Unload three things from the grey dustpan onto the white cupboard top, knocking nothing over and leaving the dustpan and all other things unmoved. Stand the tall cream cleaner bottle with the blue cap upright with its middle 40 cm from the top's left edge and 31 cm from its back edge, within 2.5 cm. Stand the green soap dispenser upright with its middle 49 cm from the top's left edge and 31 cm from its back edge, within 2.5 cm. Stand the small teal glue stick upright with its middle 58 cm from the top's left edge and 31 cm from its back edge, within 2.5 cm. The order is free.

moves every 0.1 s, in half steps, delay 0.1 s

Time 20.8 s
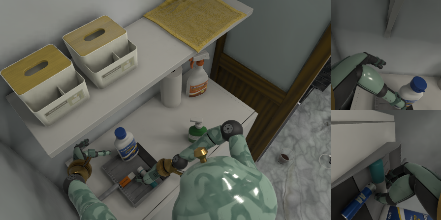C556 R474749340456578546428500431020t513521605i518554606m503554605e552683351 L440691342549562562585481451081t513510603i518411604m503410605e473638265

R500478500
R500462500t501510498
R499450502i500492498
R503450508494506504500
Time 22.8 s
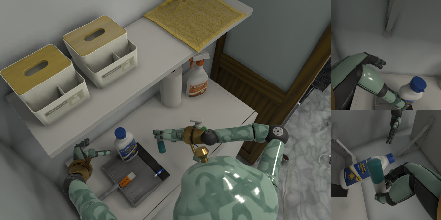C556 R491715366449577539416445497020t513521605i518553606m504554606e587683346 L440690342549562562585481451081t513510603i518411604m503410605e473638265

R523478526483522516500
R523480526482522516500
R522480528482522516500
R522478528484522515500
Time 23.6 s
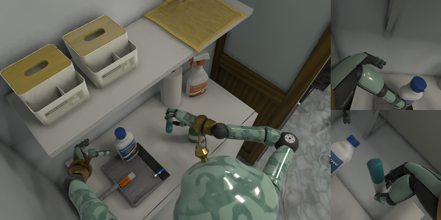C556 R502706379443574536437433539020t512521605i518553606m504554606e595687341 L440691342549562562585481451081t513510603i518411604m503410605e472638265

R526480530482520516500
R528482529482520516500t503510498m500498499
R530486530482522514500
R532488531482522514500
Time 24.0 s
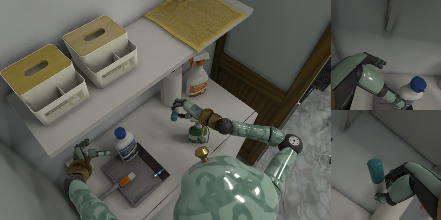C556 R508702386440572535453433558020t513521605i518553606m504554606e597687340 L440691342549562562585481451081t513510603i518411604m503410605e472638265

R533490529480520515500
R536496528480520515500
R537502529480522515500
R538506527481520513500
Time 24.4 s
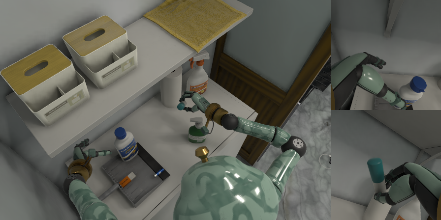C556 R515701394438571533471439574020t514521605i518553606m504553605e600687338 L440691342549562562585481451081t513510603i518411604m503410605e472638265

R542510524481520513500
R541516521481520513500
R542520520480520515500
R542526515478520514500
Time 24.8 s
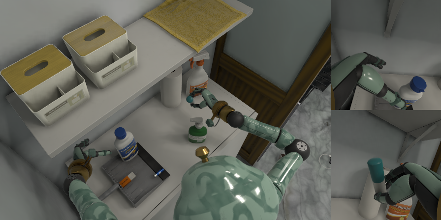C556 R524704399435569532489450586020t514521605i518553606m504553605e602688336 L440691342549562562585481451081t513510603i518411604m503410605e472638265

R541530511479522512500
R541536506479522512500
R540540504479520512500
R538544500481520513500
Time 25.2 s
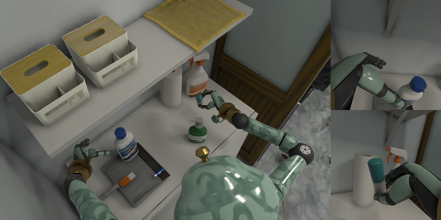C556 R534712402433568531508464593020t514521605i518553606m504553605e605689333 L440691342549562562585481451081t513510603i518411604m503410605e472638265

R535548497481520513500
R535550492479520512500
R536554490479522512500
R532558489481522513500
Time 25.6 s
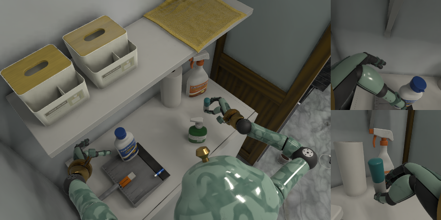C556 R542722402431566531525481595020t514521605i518553606m504553605e607691330 L440691342549562562585481451081t513510603i518411604m503410605e472638265

R530560488481520513500t500510498m500499500
R525560490481518511500
R518554491485516508500
R508542493491510505500
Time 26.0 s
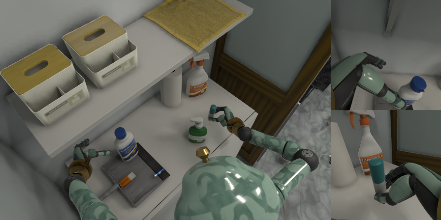C556 R548736400430564533540497592020t513521605i518553606m504554606e608692329 L440690342549562562585481451081t513510603i518411604m503410605e472638265

R503528495
R500516496
hold
hold
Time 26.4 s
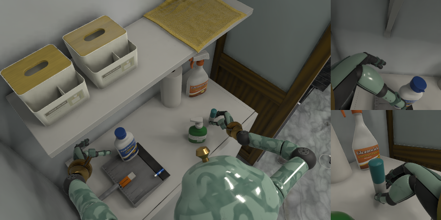C556 R548741400430564533543500590020t513521605i518553606m504554606e607692330 L440691342549562562585481451081t513510603i518411604m503410605e472638265

Rt502510498i499491497m500499499
hold
hold
R499496497
hold
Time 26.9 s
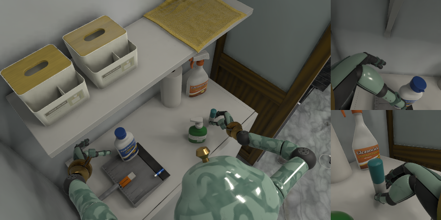C556 R548741400430564533543500590020t513521605i518553606m504554605e607692330 L440690342549562562585481451081t513510603i518411604m503410605e472638265

hold
hold
R500504496500502500500
R503512495
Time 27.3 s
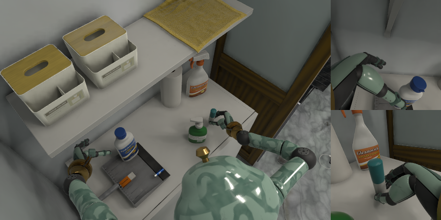C556 R548741400430564533543500590020t513521605i518553606m504554605e607692330 L440691342549562562585481451081t513510603i518411604m503410605e472638265

R503516495
R502514496497500501500
R500512496
R500508496t502507499i499494499
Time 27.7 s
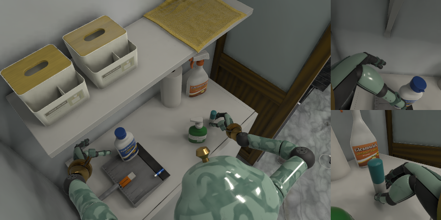C556 R549744399430564533544501590020t513521605i518553606m504554605e606692331 L440691342549562562585481451081t513510603i518411604m503410605e472638265

R499506497t501502500i500498500
Rt500499500i500501500m500501500
R501502498t499498500i500502500m500503500
Rt499497499i500503499m500504500
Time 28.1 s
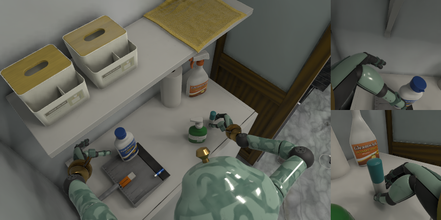C556 R549746399430564533544501590022t513519605i518554606m504554605e606693331 L440690342549562562585481451081t513510603i518411604m503410605e472638265

R499500497t500496499i500504499m500505500
Rt500490499i500513499m500512500
Rt500491500i500514500m500512500
hold
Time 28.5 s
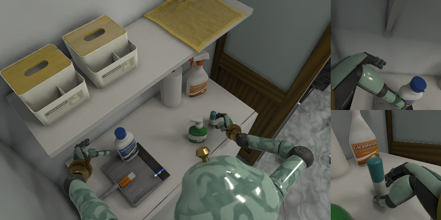C556 R549746399430564533544502590037t513513604i518563605m504563605e606693331 L440691342549562562585481451081t513510603i518411604m503410605e472638265

Ri500504500
Rt500499500
R502498496
R508492493
R517482488t500501500
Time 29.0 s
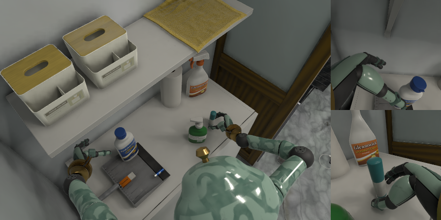C556 R549746399430564533544501590048t513508604i518569605m504569605e606693331 L440691342549562562585481451081t513510603i518411604m503410605e472638265

R527472484
R536462479
R538448476501494498500e529484452 Le497504505
R532434473501488498500
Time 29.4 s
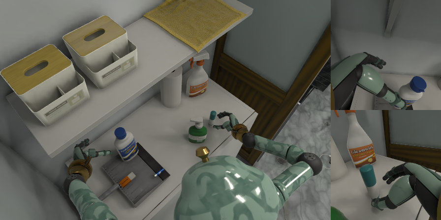C556 R555740396430564533544501590048t513509604i518569605m504569605e611692324 L440690342549562562585481451081t513510603i518411604m503410605e472638265

R518416471501484498500
R499404469501480498500t500498500i500502500m500502500
R474406470501476498500
R454412472503476499500t500496500i500504500m500504500
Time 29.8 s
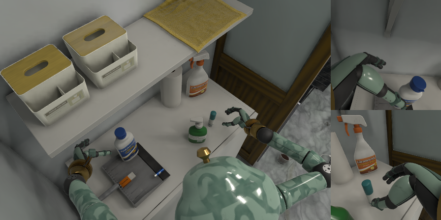C556 R559723390428565525533501594048t513509604i518570605m504570605e616684314 L440690342549562562585481451081t513510603i518411604m503410605e472639265

R433422473501474498500t500496500i500504500m500504500
R422432474501472498500
R414444477501470498500t500496500i500504500m500504500
R409454477501470498500t500496500
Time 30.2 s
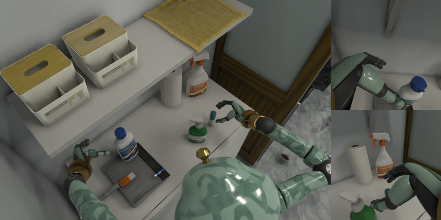C556 R546706385426566511515500599056t512505604i518574605m504574605e614682317 L440691342549562562585481451081t513510603i518411604m503410605e472639265

R403466476500470500500t500494500i500505500m500505500
R398476476503470499500t500496500
R397488476503470499500t500497500i500503500m500504500
R396494477501470498500m500502500e428518568
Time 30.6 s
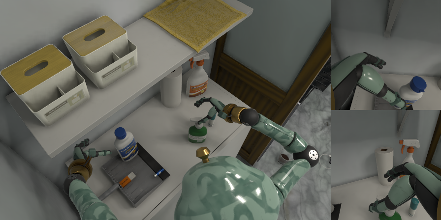C556 R525698380427568494491499600067t512500604i518579605m504579605e605688332 L440691342549562562585481451081t513510603i518411604m503410605e472638265

R396494477501470498500e420510562
R397488478501472498500
R397484480501474498500
R397482480501474498500
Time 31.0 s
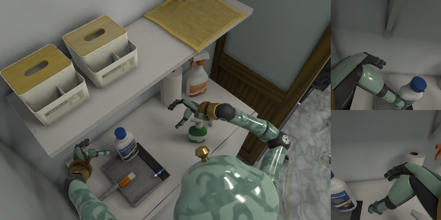C556 R502697375431569478469499595069t512498604i518580605m504580605e588691346 L440691342549562562585481451081t513510603i518411604m503410605e472638265

R398480481501476498500
R400480482500478500500
R413484483502482501500
R429486486502488501500
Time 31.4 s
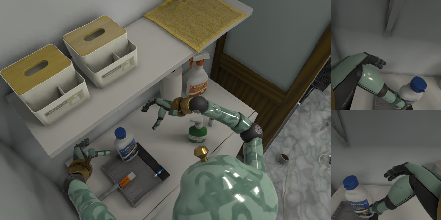C556 R480693371438571466452500588069t512498604i518580605m504580605e566688352 L440691342549562562585481451081t513510603i518411604m503410605e472638265

R451490490500492500500
R470494493
R486496496
R497498496501500503500
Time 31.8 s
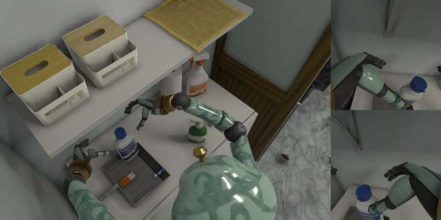C556 R468690369441571462446500584069t512498604i518580605m504580605e555685351 L440691342549562562585481451081t513510603i518411604m503410605e472638265

hold
hold
hold
hold
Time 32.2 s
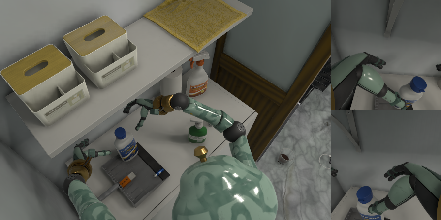C556 R467690369441571462446500584069t512498604i518580605m504580605e554685351 L440691342549562562585481451081t513510603i518411604m503410605e472638265

R501502498
hold
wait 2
R495508491500498500500
R488516488500496500500t500501500
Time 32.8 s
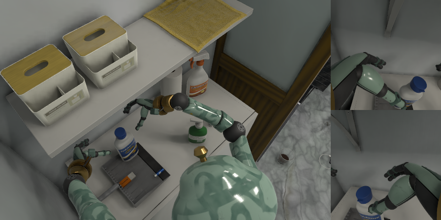C556 R467691369441571462446500584069t512498604i518580605m504580605e554685351 L440691342549562562585481451081t513510603i518411604m503410605e472638265

R476528484500490500500t500507501i499496501m500498500
R469538481500484500500t500503500i500497500m500496500
R468538478t500504500i500496500m500495500e468528492
R474534476500496500500t500502499m500495500
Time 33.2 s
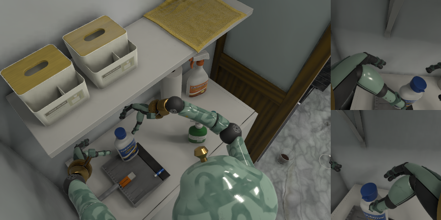C556 R462696366444571457440500580063t512502605i518578606m504579605e551688351 L440691342549562562585481451081t513510603i518411604m503410605e472638265

R479528479t500503500i500497500m500495500
R486520482t500504500i500496500m500495500
R494512489t500505500m500495500
R499506493i500496500m500495500
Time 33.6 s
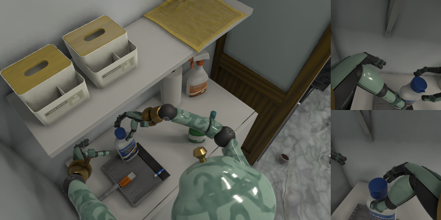C556 R457703363444571456438500579056t513505605i518574606m504573605e547692350 L440691342549562562585481451081t513510603i518411604m503410605e473638265

R500502496t500504500i500496500m500495500
Rt500504500i500496500m500495500
Rt500504500i500496500m500495500
Rt500504500i500495500m500495500
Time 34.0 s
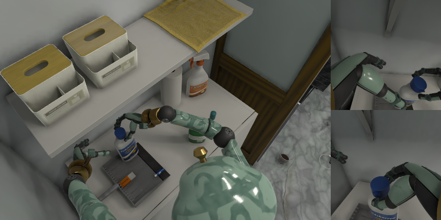C556 R457703362444571456438500579045t513510605i518569606m504567605e547692350 L440691342549562562585481451081t513510603i518411604m503410605e473638265

Rt500504500i500495500m500495500
Rt500504500i500495500m500495500
Rt500504500i500494500m500495500
Rt500499500i500497500m499500500
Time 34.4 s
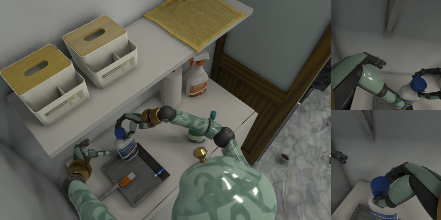C556 R457703362444571456438500579036t512514605i518564606m504561605e547692350 L440691342549562562585481451081t513510603i518411604m503410605e473638265

Rt501510499i500494499m500498499
Rt502521495i499488497m500495498
Rt502522495m500494498
Ri499486497m500493498
Rm500492498
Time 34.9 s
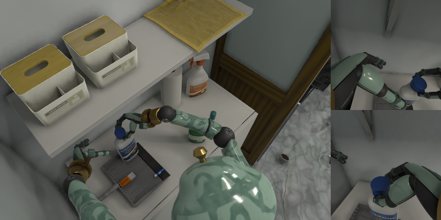C556 R457703362444571456438500579033t513516604i518562606m503560605e547692350 L440691342549562562585481451081t513510603i518411604m503410605e473638265

hold
hold
hold
R504500497
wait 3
R508488497
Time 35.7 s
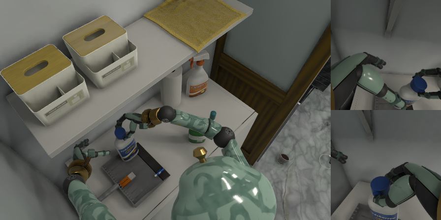C556 R457703362444571456438500579032t513516604i518562606m503559605e547692350 L440691342549562562585481451081t513510603i518411604m503410605e473638265

R510478498
R514468498500502500500t502521495i500485496m501493498
R524464496500504500500t503524493i500484495m501492497
R546464495499508502500t503526493i500482495m501491497
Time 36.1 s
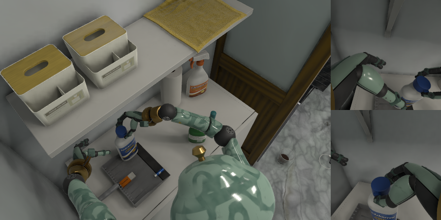C556 R458700363445571457439500579032t511516604i518562606m503559605e548690350 L440691342549562562585481451081t513510603i518411604m503410605e473638264

R565472498501512503500t504528492i499482495m501490497
R581484503501518503500t505528492
R590492507499524502500
R592498510499526502500
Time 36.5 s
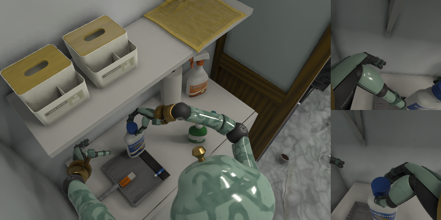C556 R470695363440570462446499584032t510516604i518561605m503559605e560689352 L440690342549561562585481451081t513510603i518411604m503410605e473638264

R591502510498526504500
R590502505498526504500e577512481 Le494506513
R592500501499526502500t506528492
R591500499499526502500
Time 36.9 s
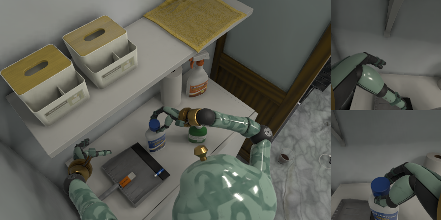C556 R490696366431568474464499593032t510516604i518561605m503559605e580690349 L440690342549562562585481451081t513510603i518411604m503410605e473638265

R588502497497524501500
R579506497497520501500
R563510499500514500500
R538516498500508500500
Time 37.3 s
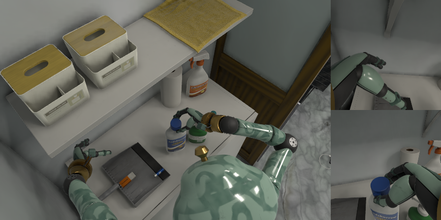C556 R509697366427567486482500598032t511516605i518561605m503559605e597689340 L440690342549562562585481451081t513510603i518411604m503410605e473638265

R519516498500504500500
R505508498
hold
Rt506528491
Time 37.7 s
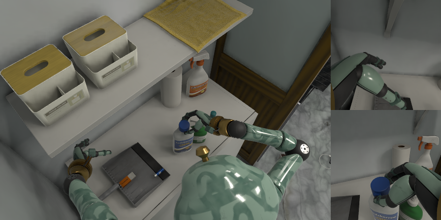C556 R514701367426567489486500599032t511516605i518561605m503559605e602689335 L440691342549562562585481451081t513510603i518411604m503410605e472638265

hold
hold
hold
hold
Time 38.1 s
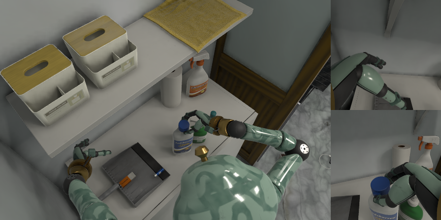C556 R514701367426567489486500599032t513516605i518562606m503559605e602689335 L440691342549562562585481451081t513510603i518411604m503410605e472638265

hold
hold
R498502495
R498508495499502497500
